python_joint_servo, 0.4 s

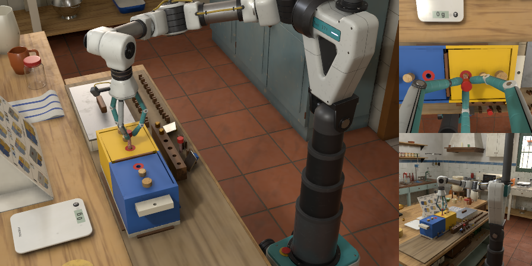R joints 75 41 -65 79 -106 103 -18, 594 -223 212, -1 -3 -100, -62 -78 3, 16, tips 0 -13 199, 14 8 199, -13 8 199. Torso joints 424. Base. Camera 1084 1137 1212, -39 -72 -57, -87 48 -2
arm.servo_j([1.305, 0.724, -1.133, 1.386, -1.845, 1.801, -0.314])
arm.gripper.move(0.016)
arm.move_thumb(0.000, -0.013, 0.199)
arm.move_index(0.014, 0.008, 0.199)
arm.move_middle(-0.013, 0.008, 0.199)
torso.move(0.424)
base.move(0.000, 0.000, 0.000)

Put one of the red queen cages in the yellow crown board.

arm.servo_j([1.299, 0.720, -1.139, 1.383, -1.852, 1.797, -0.317])
arm.gripper.move(0.002)
arm.move_thumb(0.000, 0.000, 0.194)
arm.move_index(-0.004, -0.003, 0.191)
arm.move_middle(0.004, -0.002, 0.193)
